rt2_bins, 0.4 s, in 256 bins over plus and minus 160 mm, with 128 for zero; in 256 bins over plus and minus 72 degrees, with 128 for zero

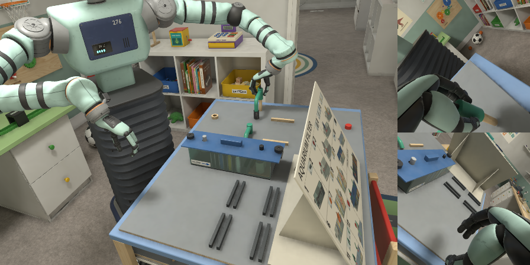R 461 -130 921, -1 -1 -100, 87 50 -1, 37, tips 12 14 104, 20 64 105, 5 64 105. L 335 491 853, 0 0 -100, 81 58 0, 21, tips 13 -22 104, 20 -56 105, 6 -54 105. Base. Camera 1160 -258 1364, -75 40 -52, 52 84 -11

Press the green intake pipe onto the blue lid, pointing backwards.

0 128 128 128 128 128 128 138 128 128 128 128 128 128 128 128 128 128 128 128 128 128 128 245 128 127 128 128 129 128 128 128 128 128 128 128
